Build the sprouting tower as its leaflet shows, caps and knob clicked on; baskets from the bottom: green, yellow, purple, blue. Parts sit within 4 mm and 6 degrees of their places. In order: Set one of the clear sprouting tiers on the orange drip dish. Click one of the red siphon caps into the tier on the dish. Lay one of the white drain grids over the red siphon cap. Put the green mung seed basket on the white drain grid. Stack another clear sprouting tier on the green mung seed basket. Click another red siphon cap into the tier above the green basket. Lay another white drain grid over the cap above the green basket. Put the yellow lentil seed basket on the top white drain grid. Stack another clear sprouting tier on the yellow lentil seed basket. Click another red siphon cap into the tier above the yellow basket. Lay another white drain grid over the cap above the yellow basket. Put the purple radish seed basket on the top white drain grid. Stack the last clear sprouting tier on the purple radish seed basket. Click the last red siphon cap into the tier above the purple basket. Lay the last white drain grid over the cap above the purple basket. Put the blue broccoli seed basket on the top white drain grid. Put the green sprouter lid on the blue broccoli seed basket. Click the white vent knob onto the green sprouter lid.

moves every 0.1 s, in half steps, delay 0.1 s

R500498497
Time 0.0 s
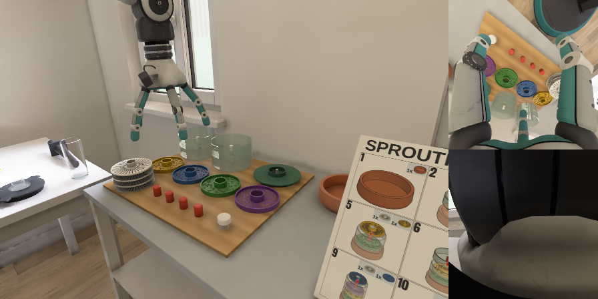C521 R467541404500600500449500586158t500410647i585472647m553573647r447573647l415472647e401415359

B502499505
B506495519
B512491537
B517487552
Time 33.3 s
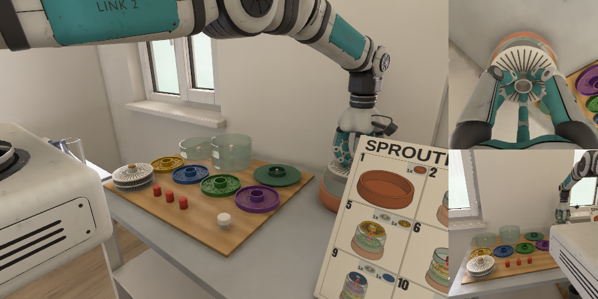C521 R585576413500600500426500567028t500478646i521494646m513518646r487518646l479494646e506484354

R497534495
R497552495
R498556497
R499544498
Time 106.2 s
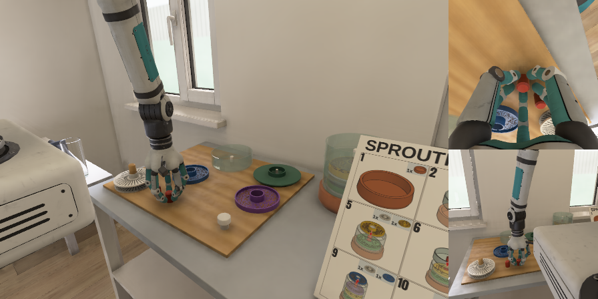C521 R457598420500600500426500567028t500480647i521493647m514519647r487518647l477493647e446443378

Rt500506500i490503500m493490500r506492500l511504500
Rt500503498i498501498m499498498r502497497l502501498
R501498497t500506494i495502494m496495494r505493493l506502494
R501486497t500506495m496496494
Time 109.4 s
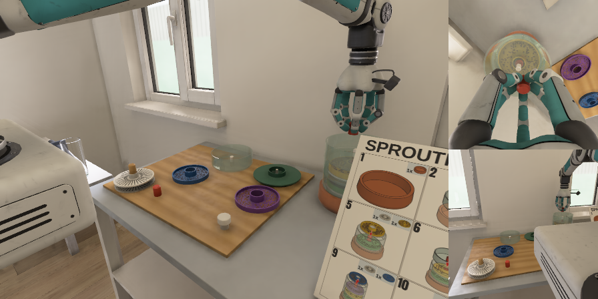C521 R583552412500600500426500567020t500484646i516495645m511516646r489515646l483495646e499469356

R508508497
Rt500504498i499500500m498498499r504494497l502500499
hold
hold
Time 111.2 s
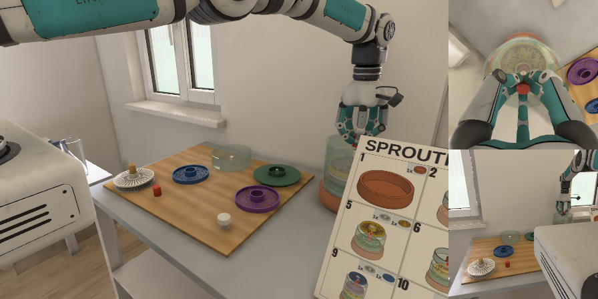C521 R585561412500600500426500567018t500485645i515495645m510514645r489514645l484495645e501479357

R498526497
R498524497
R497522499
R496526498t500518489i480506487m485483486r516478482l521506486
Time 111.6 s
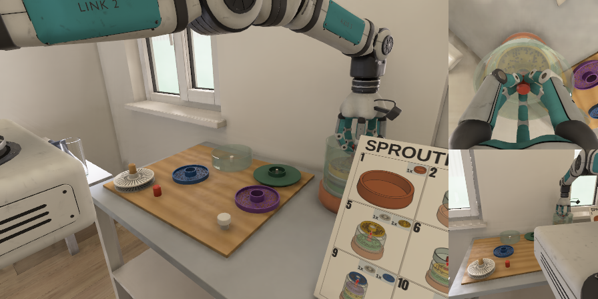C521 R585567412500600500426500567018t500485645i515495645m511514645r489514645l484495645e502482357

R496528498t500520487i477507484m484481483r518476479l524506484
Rt500522486i473509479m483477480r519475479l528508479
R499516498t500523485i472509478m482476479r519474478l529509478
R499506498m482476479r519474477
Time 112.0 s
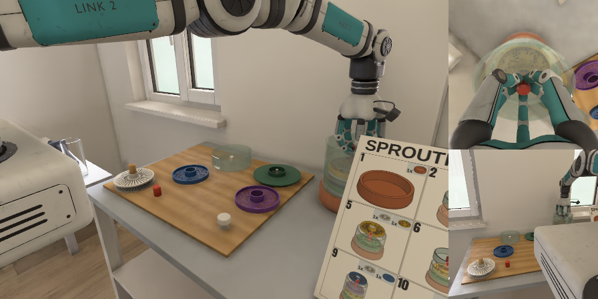C521 R585568412501600501426501567017t500485645i515495644m511514644r489514645l484495645e502483357

R498498497
R498490497
R496488498
R496488498t500518489i477508484m485481485r516479483l524506484
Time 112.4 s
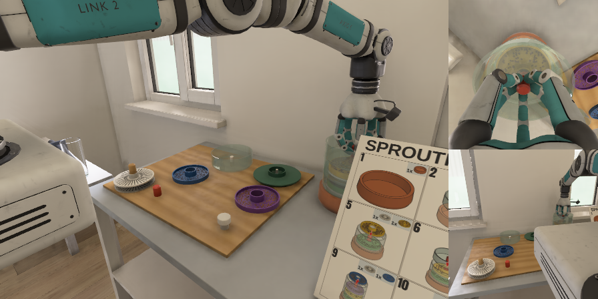C521 R585567412500600500426500567017t500485645i514495644m511513644r489514645l484496645e502482357

Rt500516491i480507487m487484487r514481486l521505487
hold
Rl521506486
hold
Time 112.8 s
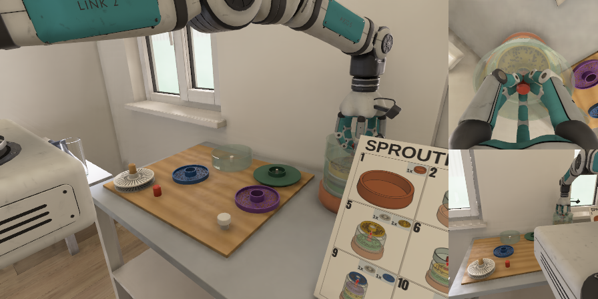C521 R585566412500600500426500567018t500485646i515495645m511514645r489514645l484495645e501481357

hold
R498496497
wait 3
R499502498
R499508498t500513493i485505490m490487491r511485490l517505490
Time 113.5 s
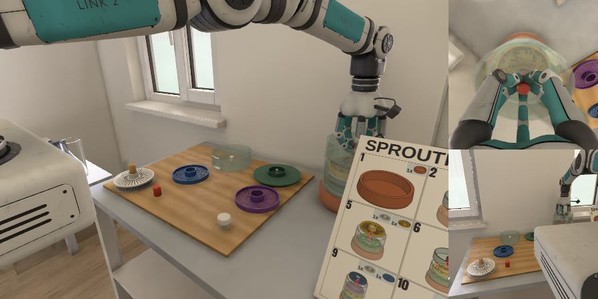C521 R585566412500600500426500567018t500485646i515495645m511514645r489514645l484495645e501481357

Rt500504498i494502497m496495497r504495497l506502497
R498502497t500499500i501500500m500500499r499500500l499500500
R498500497m500500499
Rt500499500m500500499r500500499
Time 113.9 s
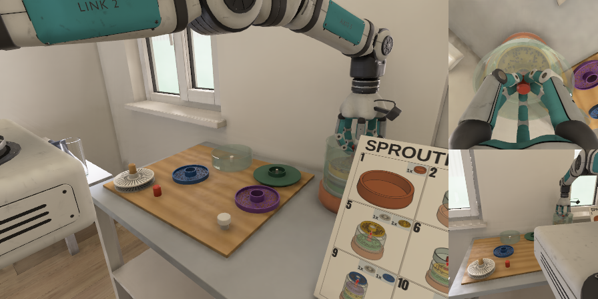C521 R585567412501600500426500567021t500483646i516495645m512515645r488516646l482495646e502482357

Ri500500499m500500499r500500499l500500499
R498496497t500497500i502499500m501502500r499502500l498499500
R498494497t500491499i508497500m504506500r496506500l493497500
R499490498t500487500i512496501m507510502r493511501l487495501
R497478499m506509502r494509501l490496501
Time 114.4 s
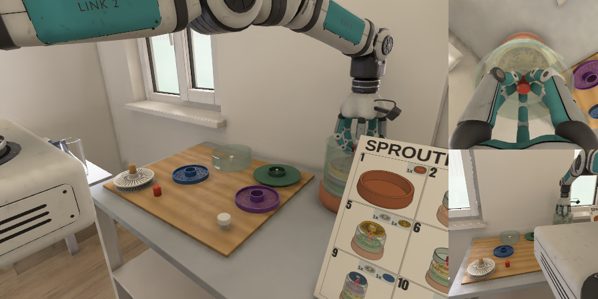C521 R585567412500600500426500567027t500480646i519494645m513517645r487518646l480494645e502482357

R496464498i507498501r497505501l494498501
R492444498m501502501
R484434501t500498500i503499500m501501500r499501500l498499500
R460444508t500497500i503499500m501502500
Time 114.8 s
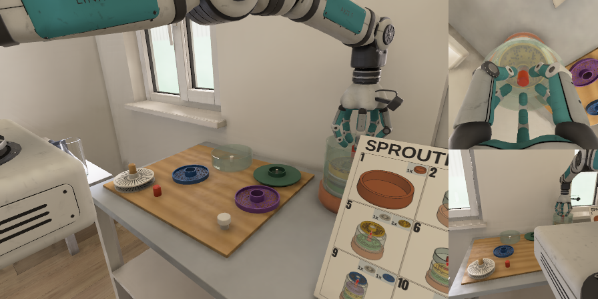C521 R585560412500600500426500567047t500469646i529490646m519525647r481526647l470491646e501477357

R431464513r499501500
R410478518
R398488521
R392496523
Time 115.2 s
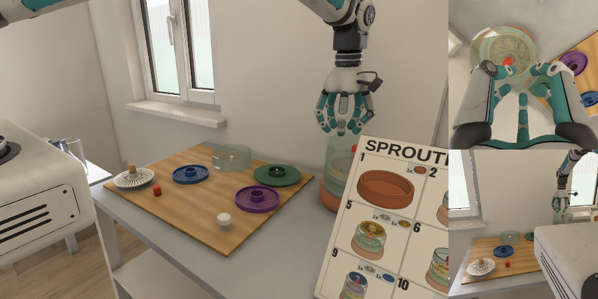C521 R572551415501600500426500567051t500466646i532490646m520527647r480527647l469490646e493459357

R389500525
R389504525
R390508524
R390510524
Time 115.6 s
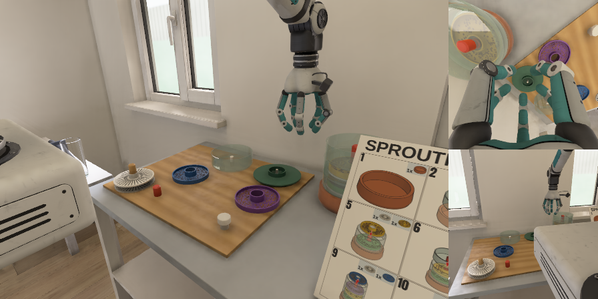C521 R549552421501600500426501567051t500466646i532490646m520527647r480527647l469490646e481444358

R390510524
R392512523
R392514523
R392514523
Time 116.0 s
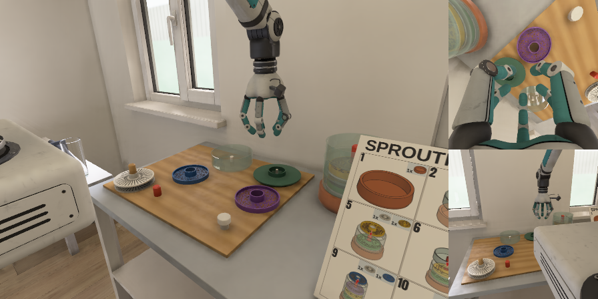C521 R525555426501600500426501567051t500466646i532490646m520527647r480527647l469490646e470437360

R392514523
R392516523
R392518523
R394518522
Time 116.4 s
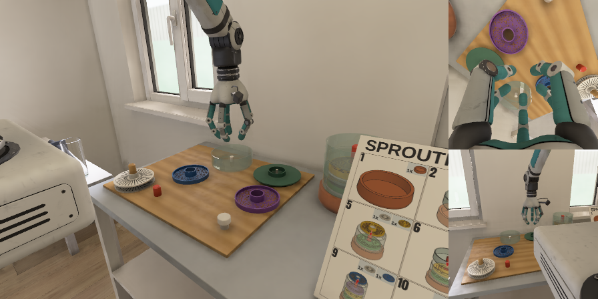C521 R502558432501600500426501567051t500466646i532490646m520527647r480527647l469490646e460433363

R395518523
R394520522
R392520523
R394520522
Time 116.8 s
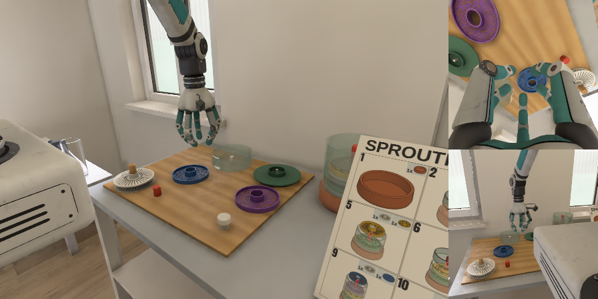C521 R479563438501600500426501567051t500466646i532490646m520527647r480527647l469490646e451432366

R395522523
R394524522
R394524522
R395524523
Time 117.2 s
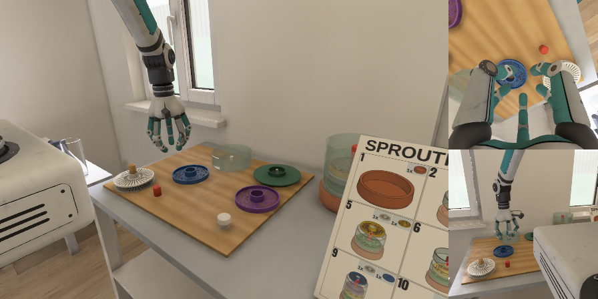C521 R456568443501600500426501567051t500466646i532490646m520527647r480527647l469490646e441434371

R395526523
R398530521
R403530520
R424528516
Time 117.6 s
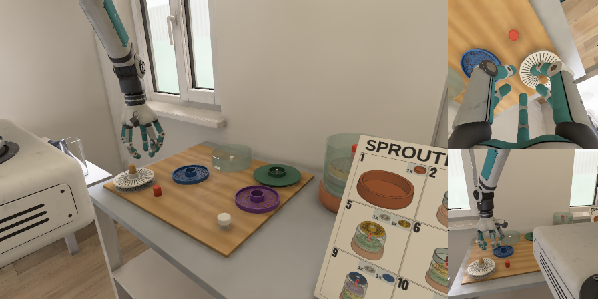C521 R433574448501600500426501567051t500466646i532490646m520527647r480527647l469490646e430439377

R451524509
R475514502
hold
hold
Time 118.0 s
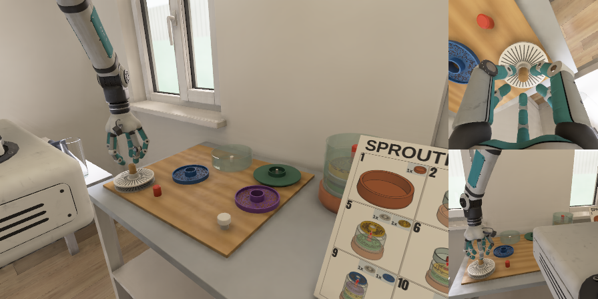C521 R421580451501600500426501567051t500466646i532490646m520527647r480527647l469490646e425443380

hold
hold
R502498499
R503498498
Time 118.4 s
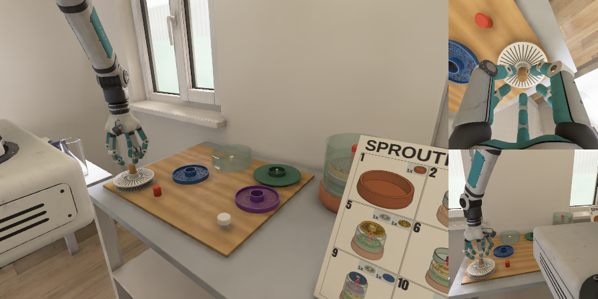C521 R421580451500600500426500567051t500466646i532490646m520527647r480527647l469490646e425443380

R503498498
hold
hold
R501500497i501500500
R499512498t500503500i497501500m498497500r502497500l503501500
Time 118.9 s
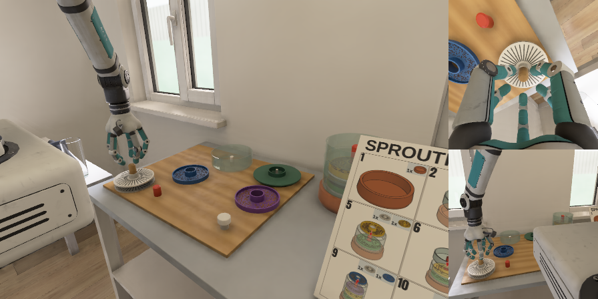C521 R421580451500600500426500567051t500466646i532490646m520527647r480527647l469490646e425443380

R499526498t500501499i498501499m498497499r502498499l502501499
R499548498t500505499i493502498m495493498r505494498l507502498
R501560497t500502500i499500500m499498500r501498500l501500500
R501552497t500505501i497501501m498497501r502497501l504501501
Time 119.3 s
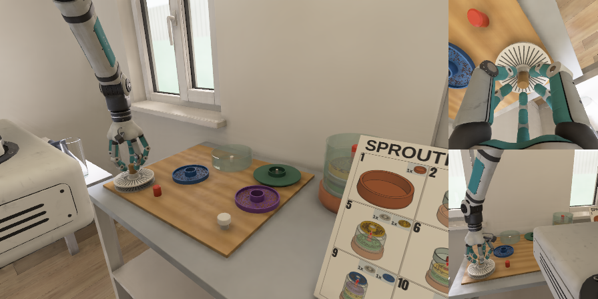C521 R421588452500600500426500567043t500470646i528491645m517523646r483523646l472491645e425447383

R501530497t500506501i495502501m497496501r503495501l505502501
R499512496t500509501i491503501m495493501r506492501l509503501
Rt500511500i489504500m493491500r507491500l511504500
R501498497t500506500i490503500m496495500r504495500l507502500
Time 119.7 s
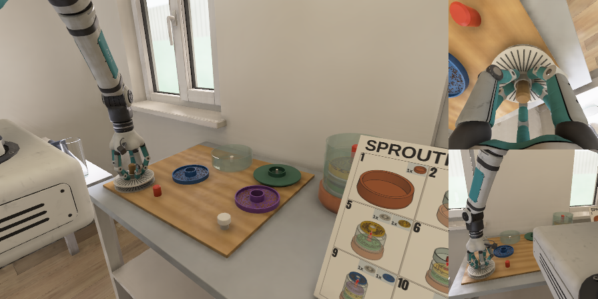C521 R421594452500600500426500567030t500477647i523493647m514519647r487518647l478493647e424453386

Rt500503498i499501499m498497498r502497498l502501498
R501498497t500506496i495502496m495493495r505493495l507502495
R501486497t500509495i491503494m492490493r508489493l511503494
R501466497
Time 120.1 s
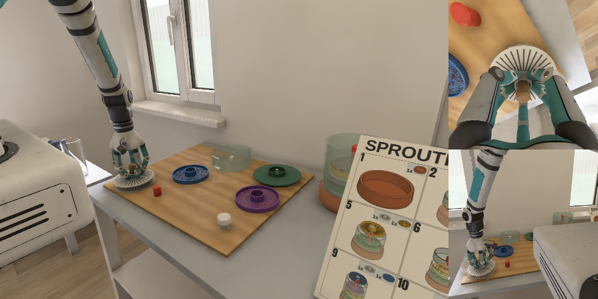C521 R421594452500600500426500567028t500478647i521493647m513517647r487517647l479493647e424452386

R501434497r507490494
R501410497m493491495
R511404495
R528412491
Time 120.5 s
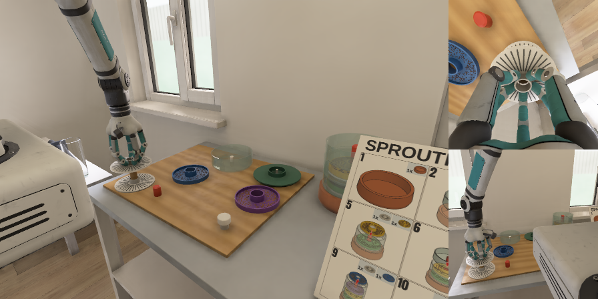C521 R421579451500600500426500567027t500478647i520493646m513517647r487517647l479493647e425444381

R556426486
R581442481
R597454475
R602462472
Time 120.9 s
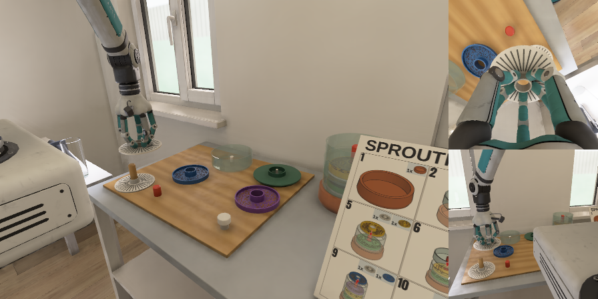C521 R435565448500600500426500567027t500478647i520493646m513517647r487517647l480493647e430435373

R602470472
R603474473
R606476474
R607478473
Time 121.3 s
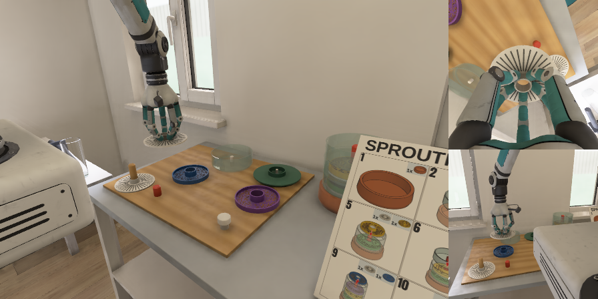C521 R457559443500600500426500567027t500478647i520493646m513517647r487517647l480493647e440430367

R606482471
R605482472
R605484472
R606486474i491502496m492492495
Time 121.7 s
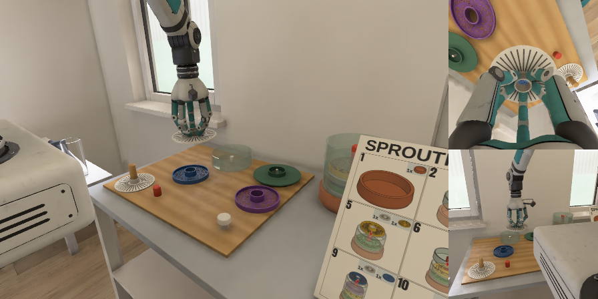C521 R480555438500600500426500567027t500478647i520493646m513517647r487517647l480493647e449429363

R606488471
R606488471
R606488471
R606488474
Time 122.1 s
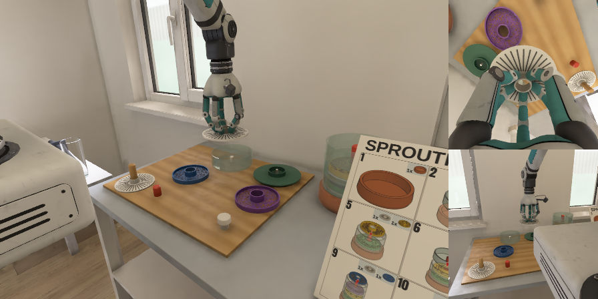C521 R503553432500600500426500567027t500478647i520493646m513517647r487517647l479493647e459431361

R607490473
R606492471
R606494471
R606494471
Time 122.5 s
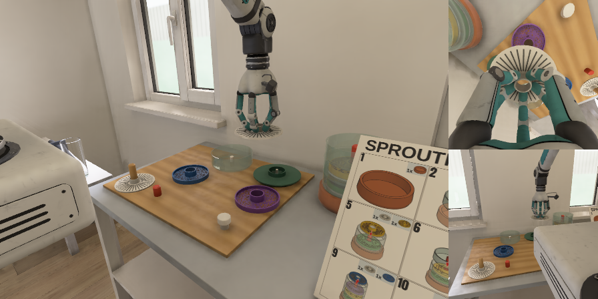C521 R526551426500600500426500567027t500478647i520493646m513517647r487517647l479493647e469435359

R606496471
R607496473
R607496473
R605498472
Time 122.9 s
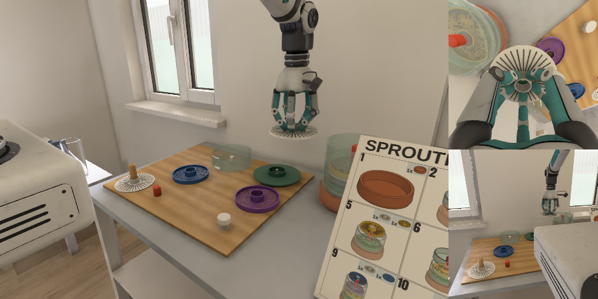C521 R549551421500600500426500567027t500478647i520493646m513517647r487517647l479493647e480443358

R605500472
R605502472
R597506475
R586508477
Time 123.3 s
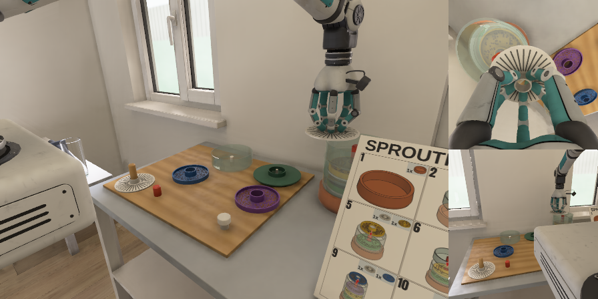C521 R572551415500600500426500567027t500478647i520493646m513517647r487517647l479493647e492457357

R565510482
R544510487
R522506493
hold
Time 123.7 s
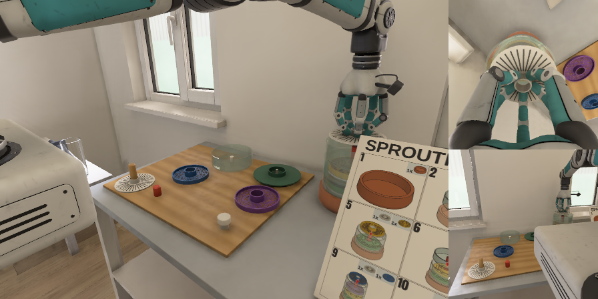C521 R585554412500600500426500567027t500478647i520493646m513517647r487517647l479493647e500474357

hold
R497498499
hold
R497510499
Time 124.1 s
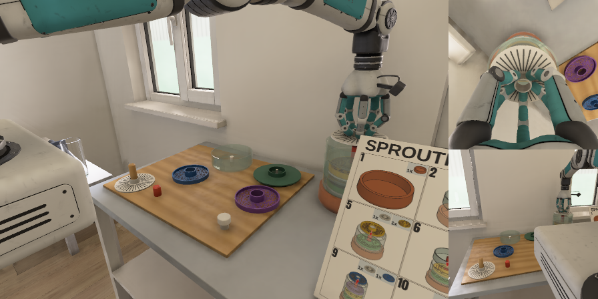C521 R585554412500600500426500567027t500478647i520493646m513517647r487517647l479493647e500475356

R497524499
R497544499
R497556499
R497550499i492503496m492492495l511502495
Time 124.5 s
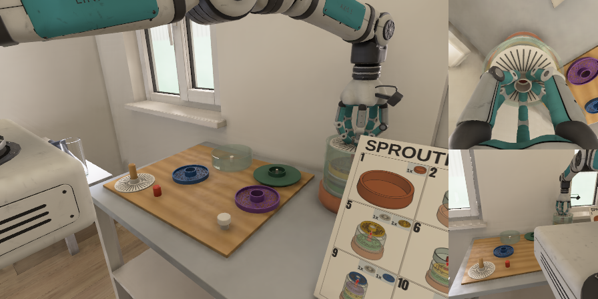C521 R585561412500600500426500567027t500478647i520493646m513517647r487517647l479493647e501478357

R499532498
R499514498
hold
hold
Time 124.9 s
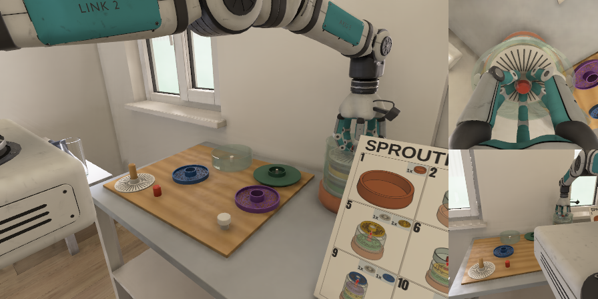C521 R585567413500600500426500567027t500478647i520493646m513517647r487517647l480493647e502482357

R498502497t500505498i494502498m495495497r505494497l507502497
Rt500501499i499500499m499499499r501499499l502500499
Rt500499500i501500500m500501500r500501500l499500500
Rm500501500r500501500
R498500497t500499500i501500500m501501500r499501500l499500500
Rt500499500m501501500
R498496497t500496500i504499500m502503500r498503500l496498500
R496492498t500493500i507498500m505507500r495507500l493497500
R498478497t500491499i510497500m506509499r493510499l491497499
